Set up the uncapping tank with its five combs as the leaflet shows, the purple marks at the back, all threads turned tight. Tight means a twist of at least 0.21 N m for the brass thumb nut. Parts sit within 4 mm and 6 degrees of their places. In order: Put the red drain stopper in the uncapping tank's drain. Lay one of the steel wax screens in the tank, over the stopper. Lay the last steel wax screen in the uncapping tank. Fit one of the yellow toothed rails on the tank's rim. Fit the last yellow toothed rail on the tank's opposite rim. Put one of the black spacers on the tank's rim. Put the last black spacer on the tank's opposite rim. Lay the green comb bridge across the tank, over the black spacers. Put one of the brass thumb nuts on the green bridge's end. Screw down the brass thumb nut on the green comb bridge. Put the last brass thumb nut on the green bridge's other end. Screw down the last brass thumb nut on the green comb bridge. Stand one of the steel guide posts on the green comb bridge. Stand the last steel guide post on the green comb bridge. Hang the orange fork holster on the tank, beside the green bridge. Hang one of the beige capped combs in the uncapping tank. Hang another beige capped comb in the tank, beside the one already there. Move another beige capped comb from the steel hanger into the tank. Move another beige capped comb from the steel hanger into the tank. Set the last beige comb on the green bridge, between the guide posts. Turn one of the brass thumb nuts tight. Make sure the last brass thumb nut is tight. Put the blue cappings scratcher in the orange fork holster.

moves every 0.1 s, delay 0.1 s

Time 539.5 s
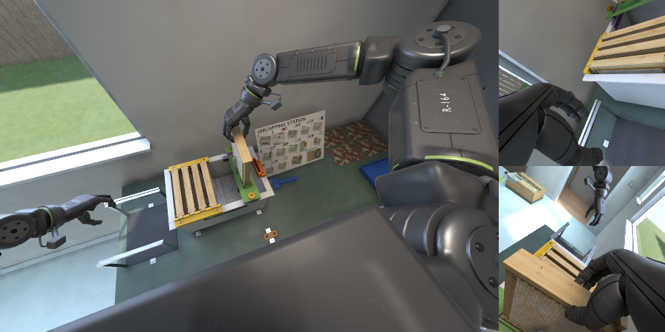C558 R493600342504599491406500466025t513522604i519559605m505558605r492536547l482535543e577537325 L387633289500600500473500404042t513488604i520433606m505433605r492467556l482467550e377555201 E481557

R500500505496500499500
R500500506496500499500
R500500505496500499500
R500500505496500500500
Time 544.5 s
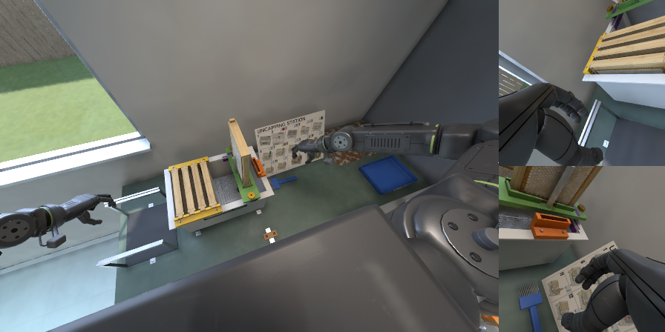C558 R556643350500600500418500557040t513513604i519566605m506565605r492534555l482533550e616555294 L386632290500600500473500404042t513488604i520433606m505433605r492467556l482467550e377556201 E481557

B512500500
B525500500
B537500500
B545500500
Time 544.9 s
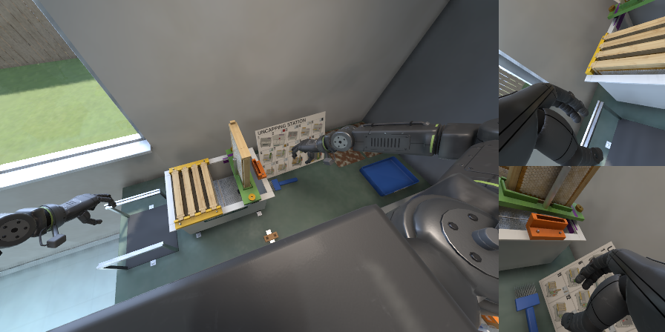C557 R555642352500600500418500557040t513513604i519566605m506565605r492534555l482533550e614555300 L386632291500600501473500404042t513488604i520433606m505433605r492467556l482467550e375556207 E481557

B549500500
B550499500
B546499500
B538500500
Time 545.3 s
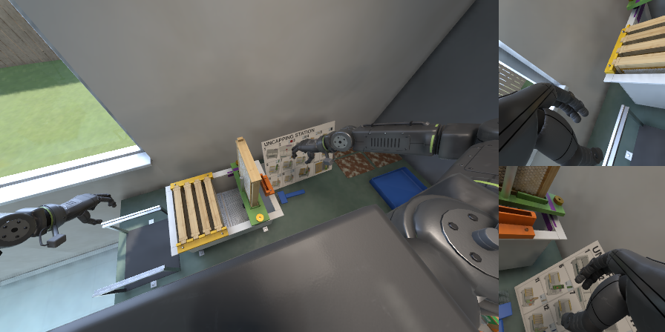C558 R556643350500600499418501557040t513513604i519566605m506565605r492534555l482533550e616555295 L387633289500600499473500404042t513488604i520433606m505433605r492467556l482467550e376555202 E481557

B527500500
B514500500
hold
hold
